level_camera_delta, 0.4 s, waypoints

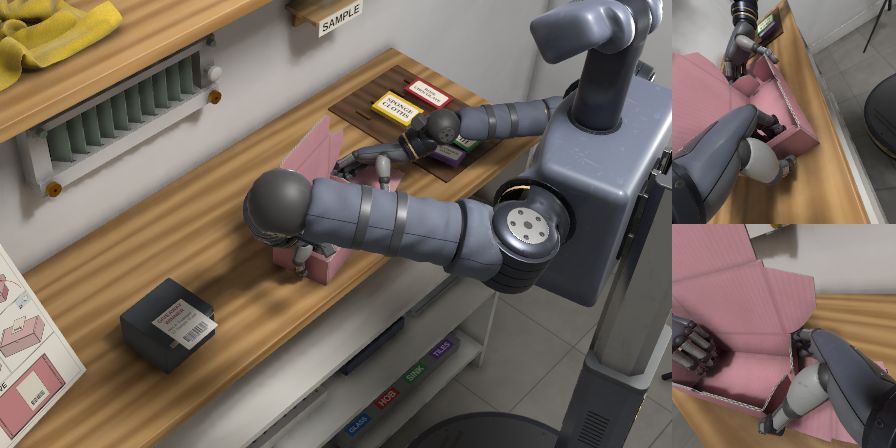R 98 1371 1462, -38 62 -69, -87 0 48, 96, tips 15 -17 120, 21 114 119, 4 113 122, -12 106 121, -27 104 103. L 9 1383 1281, 0 100 0, -48 0 -88, 19, tips 16 -32 123, 21 -66 125, 4 -67 124, -13 -66 121, -28 -65 110. Base. Camera 2268, 3 70 71, 100 -5 0

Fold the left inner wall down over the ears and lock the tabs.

R501500501500499500500t500502500i500498501m499498501r500500500l500500500 L500504500500500500482t501484495i499512497m500505499r500501500l500502500 B500500500
